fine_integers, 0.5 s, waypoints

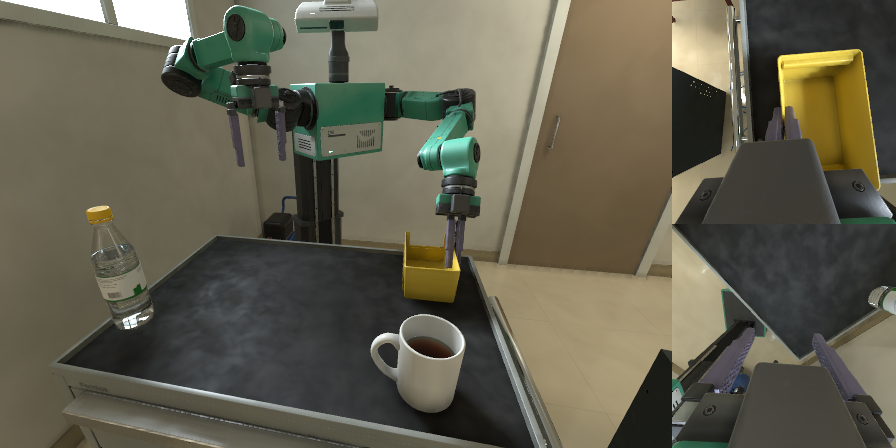R 283 -351 252, 0 0 -100, 0 -100 0, 80. L 583 -80 53, 34 -37 -87, -71 -70 2, 3. Camera 911 -578 383, -77 50 -40, 55 83 -1
28289,-35086,25228,-31392,-29,29,8000,58342,-8031,5329,26221,-10872,6893,261

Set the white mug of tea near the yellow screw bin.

33933,-34869,23123,-31308,-802,-2033,8000,58321,-8019,5394,26232,-10875,6859,5846
